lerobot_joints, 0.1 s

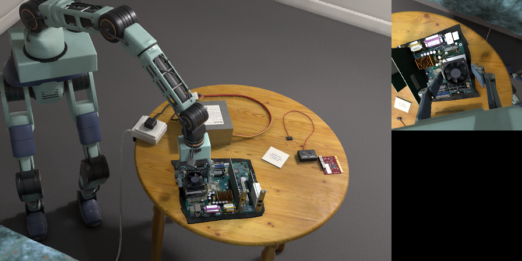R joints -33 65 -2 61 7 51 39, 585 363 74, 2 9 -100, -19 -98 -9, 83. Torso joints 374. Camera 1751 -197 1548, -65 30 -70, 35 93 8
{"j1.pos": -32.9, "j2.pos": 65.1, "j3.pos": -2.3, "j4.pos": 60.6, "j5.pos": 7.4, "j6.pos": 50.8, "j7.pos": 38.6, "grip.pos": 61, "t1.pos": 373.5}

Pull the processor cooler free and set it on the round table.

{"j1.pos": -32.8, "j2.pos": 65.1, "j3.pos": -2.3, "j4.pos": 60.5, "j5.pos": 7.4, "j6.pos": 50.8, "j7.pos": 38.6, "grip.pos": 32, "t1.pos": 373.5}
